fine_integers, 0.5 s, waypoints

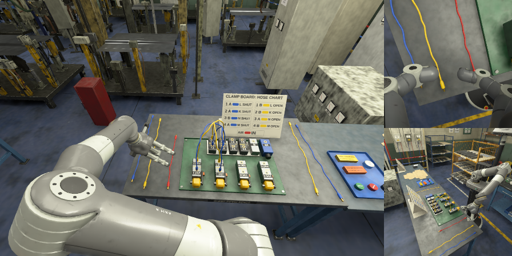R 585 234 192, 27 -21 -94, -57 -82 2, 28, tips 0 -27 158, 30 125 157, 0 25 160, -30 118 163. Base. Head -13 45. Camera 19 139 904, 69 -16 -71, -22 -97 0
58457,23446,19194,28454,-8874,4910,2805,0,-2673,15798,3034,12454,15701,0,2463,15976,-3034,11762,16310,0,0,0,-2253,7888

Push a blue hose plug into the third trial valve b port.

57672,32318,13217,30210,-5351,2688,2790,0,-2660,15805,3034,12426,15671,0,2440,15970,-3034,12125,15959,0,0,-1,-2253,7887
